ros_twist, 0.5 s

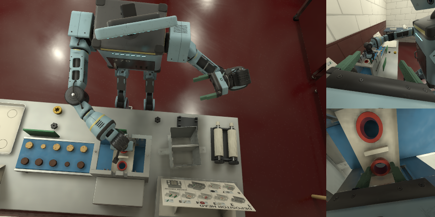R 551 -2 165, -11 0 -99, 0 -100 0, 52. L 330 348 520, 27 -94 -18, -93 -22 -28, 110. Base. Camera 887 139 1506, -41 4 -91, -6 100 7

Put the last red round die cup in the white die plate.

right_twist: {linear: {x: 0.001, y: 0.000, z: -0.024}, angular: {x: 0.00, y: 0.00, z: 0.00}}
right_gripper: {position: 0.042}
left_twist: {linear: {x: 0.000, y: 0.000, z: 0.000}, angular: {x: 0.00, y: 0.00, z: 0.00}}
left_gripper: {position: 0.110}
cmd_vel: {linear: {x: 0.000, y: 0.000}, angular: {z: 0.000}}
